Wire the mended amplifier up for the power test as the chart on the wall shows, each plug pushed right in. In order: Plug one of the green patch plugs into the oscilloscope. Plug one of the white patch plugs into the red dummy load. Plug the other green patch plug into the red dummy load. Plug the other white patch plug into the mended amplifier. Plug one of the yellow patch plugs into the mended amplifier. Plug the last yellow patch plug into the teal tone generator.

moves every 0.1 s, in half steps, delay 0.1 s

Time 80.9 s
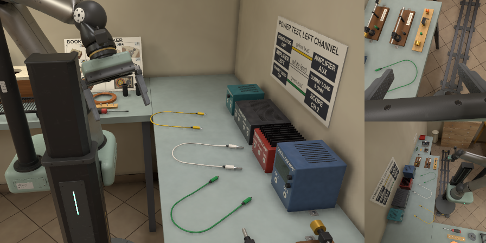C528 R464582415534582454412511455110e368522489

hold
R501500498
R506498496498500499500
R513498488496498499500
R523496481493496497500
R530494473488496497500
R539492466486496497500
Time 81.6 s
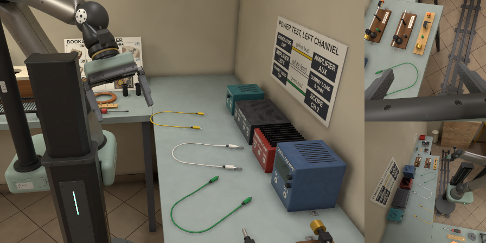C528 R467582412535580452412511453110e371521488

R548492461484492496500
R556492458481490494500
R563492454479488494500e564480495
R570492453477486493500e573480495
R577494453474482494500
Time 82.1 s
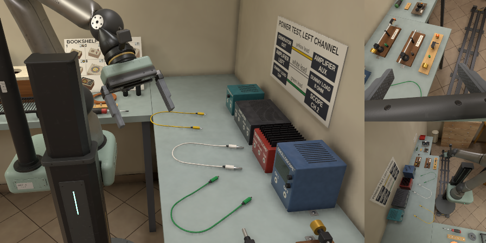C528 R482579402543570443417506445110e385516486

R583496458474478494500
R590500463474474494500
R595504467474472496500
R598512476475468497500
R600520486477464497500
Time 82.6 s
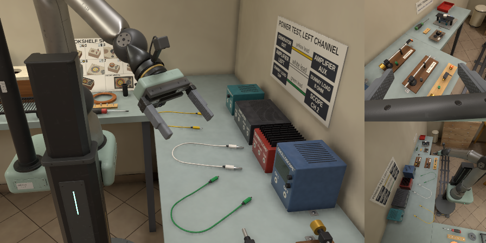C528 R506579391559553440431495428110e409512482

R598530496478460500500
R596540508480458501500
R591550519484454502500e608528487
R583560531488452504500e608536489
R574570542491452505500e601540489
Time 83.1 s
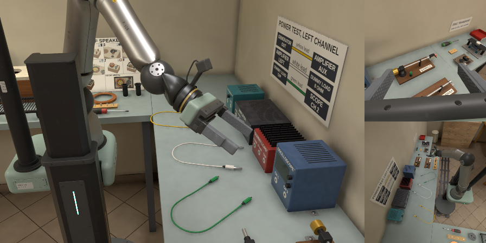C528 R533589392579544458463479409110e439517478

R559578547495452507500e596546486
R547582555499452508500e591552489
R537586560503454510500e585554491
R523584561506456511500e579556491
R510580562509456510500e570558491
